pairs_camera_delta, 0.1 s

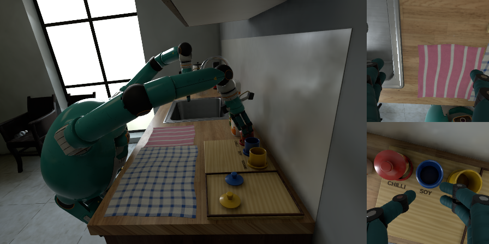R 233 30 771, 42 82 39, 21 33 -92, 36, tips 0 -27 145, 12 26 146, -12 26 147. L 32 -145 1073, 11 92 37, -7 37 -92, 126, tips 0 75 145, 12 -74 147, -12 -74 147. Base. Camera 456, -11 -92 -37

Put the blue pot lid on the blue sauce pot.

R: position x=-22 y=+22 z=-45 rotation rx=+0.1 ry=+0.5 rz=+1.5 grip=+1 thumb thumb_x=+0 thumb_y=+0 thumb_z=+0 index index_x=+0 index_y=+0 index_z=+0 middle middle_x=+0 middle_y=+0 middle_z=-1 | L: position x=+0 y=+0 z=+0 | base forward=+0 left=+0 turn_left=+0.0
